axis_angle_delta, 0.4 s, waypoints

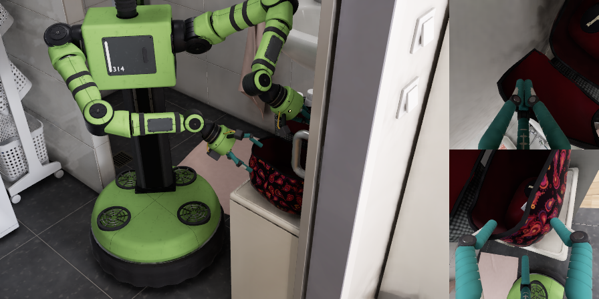R 334 365 107, 12 77 -63, 99 -14 2, 96. L 402 544 280, -1 77 -64, 1 -64 -77, 2. Camera 1605 208 1105, -80 5 -60, 7 100 -2

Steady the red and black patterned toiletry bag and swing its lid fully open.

right position: 0.0 0.0 0.0; rotation: -0.36 -0.91 0.18 0.2; gripper: 9.6
left position: -4.8 6.5 -0.4; rotation: -0.13 0.47 0.87 10.3; gripper: 0.0
